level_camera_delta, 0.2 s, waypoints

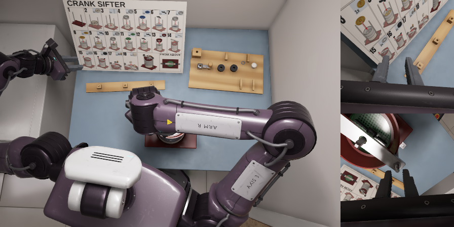R -83 872 217, -9 99 10, -73 0 -68, 20. L -350 984 435, 52 78 36, 58 0 -82, 29. Base. Camera 1109, 0 97 24, 100 0 0

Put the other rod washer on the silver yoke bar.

R517472502498492499500 L500500500 B500500500
